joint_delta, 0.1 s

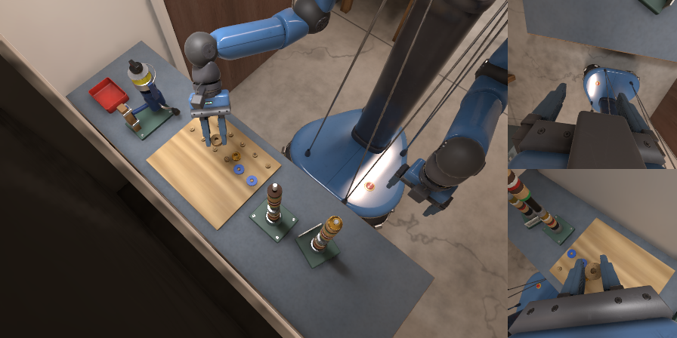R joints 13 9 99 32 -89 122, 565 -209 161, 39 45 -80, 76 -65 0, 30. L joints 5 -14 125 0 -111 -5, 338 240 125, 0 0 -100, 0 -100 0, 94. Torso joints 726. Base. Camera 759 162 892, -25 -30 -92, -70 72 -5

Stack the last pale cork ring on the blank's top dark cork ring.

R444508547483481573495 B500500500
